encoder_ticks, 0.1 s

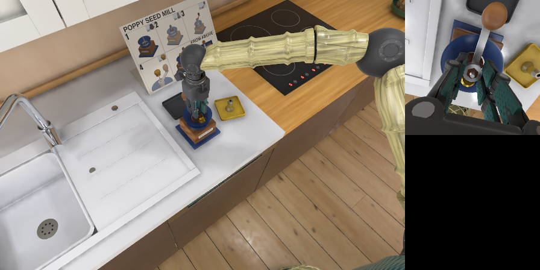R joints 132 25 40 78 134 76 44, 864 -204 143, -1 -1 -100, -23 -97 1, 26. Torso joints 529. Camera 469 263 908, 34 -43 -84, -78 -62 0
3546,2329,2504,2939,3575,2909,2547,26,529

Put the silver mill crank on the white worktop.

3548,2329,2506,2938,3576,2913,2547,0,529
